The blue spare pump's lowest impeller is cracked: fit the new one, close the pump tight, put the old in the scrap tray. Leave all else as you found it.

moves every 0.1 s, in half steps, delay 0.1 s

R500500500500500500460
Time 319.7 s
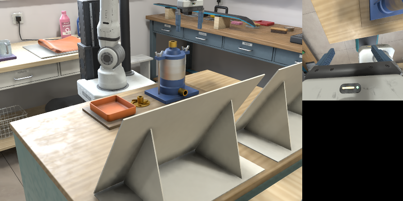C523 R541574631500600500414500448110e452511656

R497490488500500500460
R495478471500498500460
R491470440500496500460
R487472411500494500460
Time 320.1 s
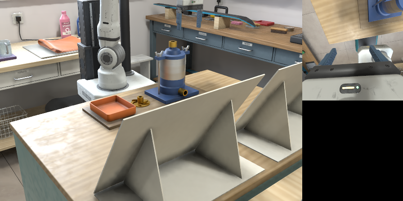C523 R541571627501600500415500447094e452511656

R483480391500492500460
R481486385500492500500
R481494385499492503500
R481500385498492501500
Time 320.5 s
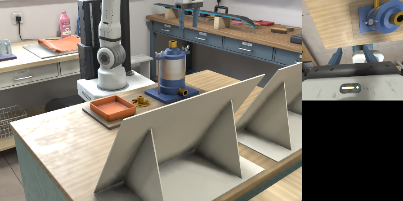C523 R537567603500600500418500443053e458511651

R484512397498494501500
R486520416500494500500
R492524446
R497518475
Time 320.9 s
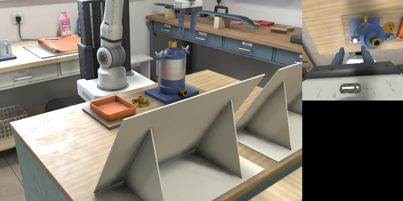C523 R534570585500600501421501439049e463512645

R498512496
hold
hold
hold
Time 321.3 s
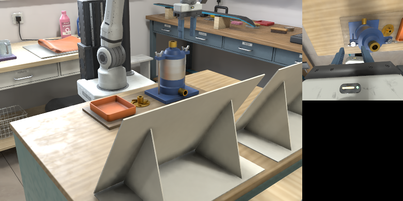C523 R534572585500600500421500439049e463512644

hold
R496516502500502500500
R495532503500506500500
R496546502
R498550501
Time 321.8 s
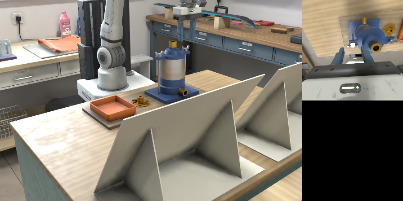C523 R533576585500600500419500441049e463512645

R500542500
R500528500
R500512500
hold
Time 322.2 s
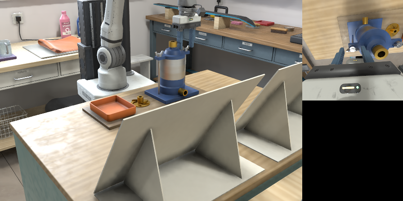C523 R533584585500600500419500441049e463512644

hold
R500500500500500500478
hold
hold
hold
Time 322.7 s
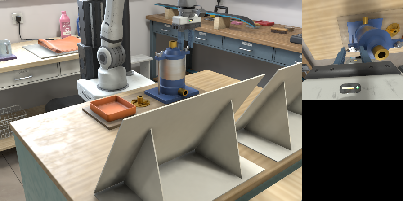C523 R533584585500600500419500441040e463512644

hold
hold
R500500500500470500500
R500500500500438500500
R500502500500420500500
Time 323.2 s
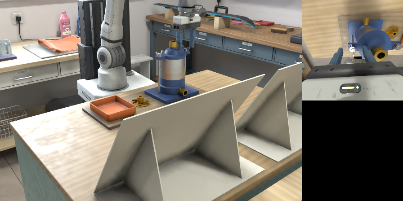C523 R533583585499600499432499427044e463512644

R502506499503426496500
R498498501501456497500
hold
R500500500500498500500
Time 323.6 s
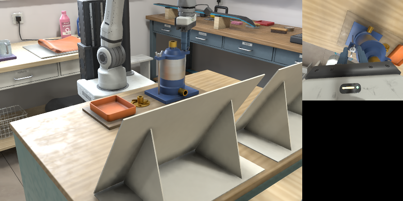C523 R533584585500600500460500408027e463512644

hold
hold
R500500500500500500521
hold
hold
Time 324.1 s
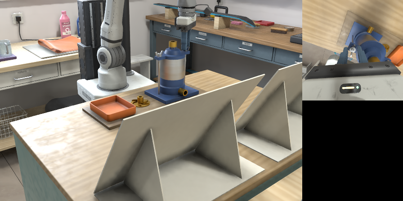C523 R533584585500600500460500408027e463512645

hold
hold
hold
R500500500500516500500
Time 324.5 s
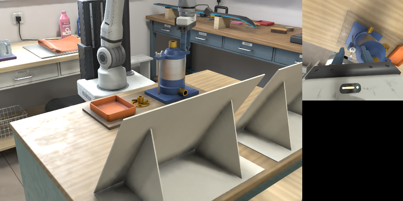C523 R533584585500600500460500408048e463512644

R500500500500558500500
R500500500500596500500
R500498500500612500500
R500498500500598500500
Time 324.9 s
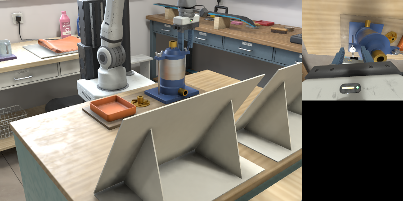C523 R533584585500600500424500435048e463512644

R500500500500558500500
hold
hold
hold
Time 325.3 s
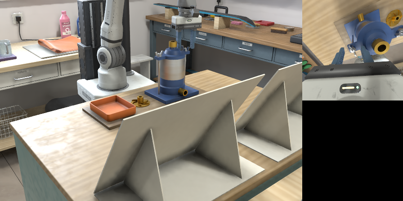C523 R533584585500600500406500465048e463512644

R524500486
R550502474
R562504486
R553504513
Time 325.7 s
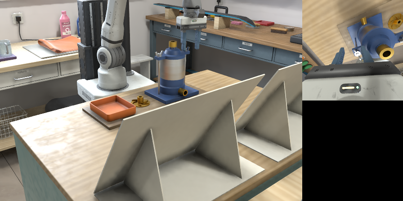C523 R541585582500600500406500465048e469514640

R528498544
R512498567
R492498581
R467496575
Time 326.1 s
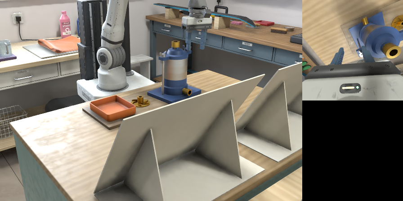C523 R544585586500600497407499463050e469514642

R442502541
R435510498
R458512462
R487512440
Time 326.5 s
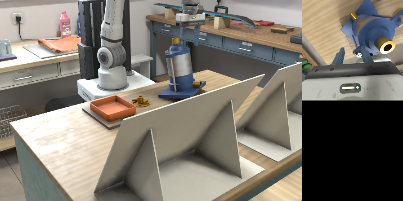C523 R536584589501600499407501464050e463512646

R528504447
R547502445
R540502472
R530504503
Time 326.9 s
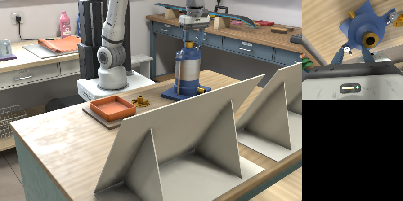C523 R541583586500600503407501464052e469514641

R516506534
R503502549
R462498542
R447496519
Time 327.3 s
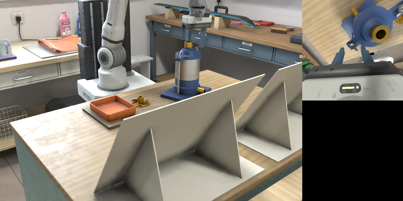C523 R542584592500600500406500465048e468513643

R457500480500500500500
R473500453
R500498440
R526500439
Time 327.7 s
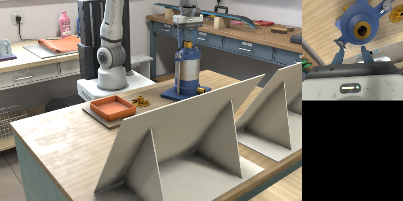C523 R535584590500600502407501463050e464513644

R544502444
R550506465
R542514504
R534516535
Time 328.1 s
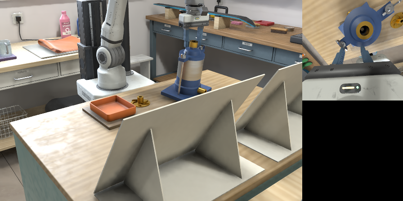C523 R541582585500600502407501463045e469514640

R509512551
R481502540
R456494514
R450496493
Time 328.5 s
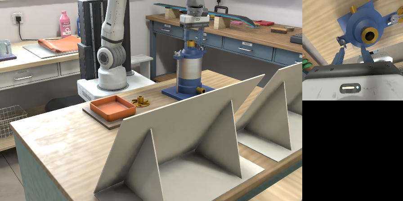C523 R540584593500600501407500464048e466513644

R470500461
R495502443
R524500444
R543500460
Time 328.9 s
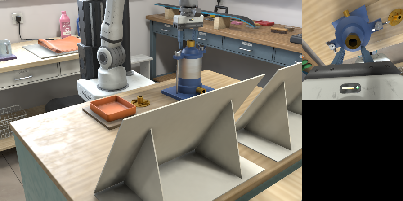C523 R536584585500600501406500465048e464512644

R556500482
R564504505
R550510540
R531512556
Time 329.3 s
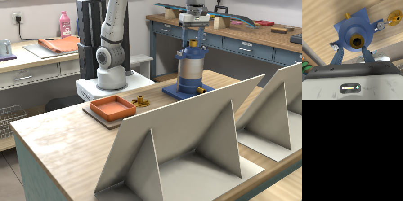C523 R540582587496600500405496468046e470514641

R504512551
R480504536
R467502520
R470500492
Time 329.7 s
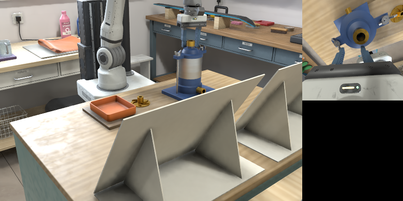C523 R538584592499600499406499466048e465513645

R469498468
R472496478
R489494485
R502496477
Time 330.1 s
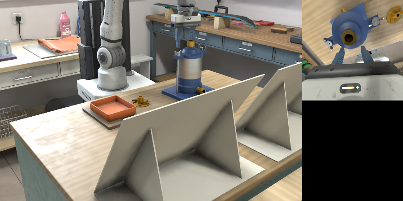C523 R532583588500600500406500465048e461512646

R508500480
hold
hold
hold
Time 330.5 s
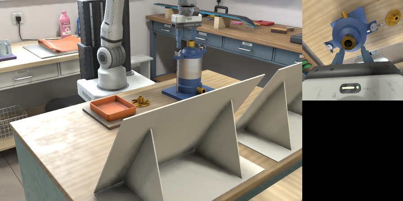C523 R533583585500600500406500465048e463512645

hold
R500500500500500500479
hold
hold
